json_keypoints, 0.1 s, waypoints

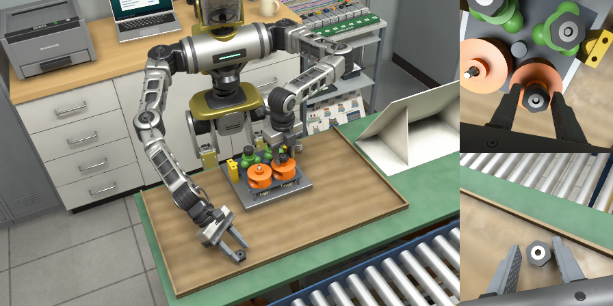R 712 -160 40, 50 49 -71, 70 -71 0, 41. L 494 49 134, 0 0 -100, -26 96 0, 40. Base. Camera 1457 -288 1065, -74 14 -66, 26 96 -9
{"right": {"points": [652.3, -218.3, 125.7, 691.1, -137.9, 39.9, 733.6, -181.3, 40.0]}, "left": {"points": [494.6, 49.2, 253.6, 486.6, 78.3, 133.6, 502.3, 20.7, 133.5]}, "base": [0.0, 0.0, 0.000]}

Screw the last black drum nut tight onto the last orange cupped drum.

{"right": {"points": [653.3, -218.2, 117.1, 691.3, -138.1, 30.7, 733.7, -181.6, 30.5]}, "left": {"points": [494.1, 49.5, 253.5, 469.8, 66.6, 133.5, 518.7, 32.3, 133.5]}, "base": [-0.3, 0.1, 0.000]}
